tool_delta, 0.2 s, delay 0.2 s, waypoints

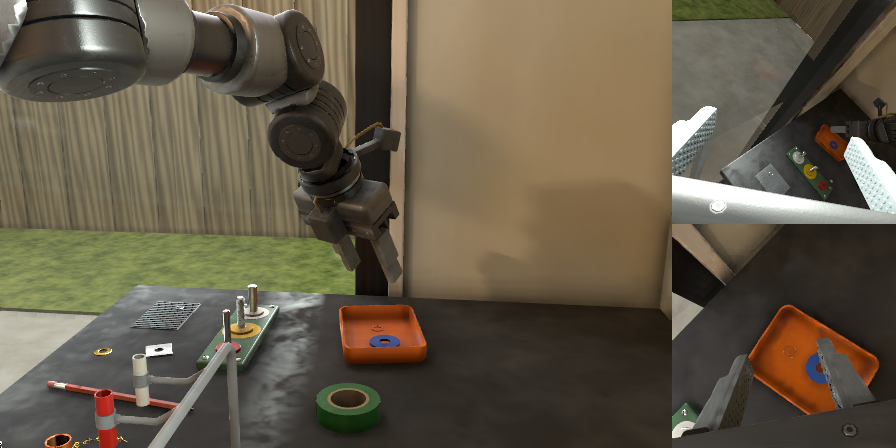R 41 257 784, 34 87 37, 74 0 -68, 55. L -399 -29 915, 84 43 34, 47 -25 -85, 110. Camera 350, 0 25 97, 100 1 0

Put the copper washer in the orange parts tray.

R499501460500500500504 L500500500500500500500
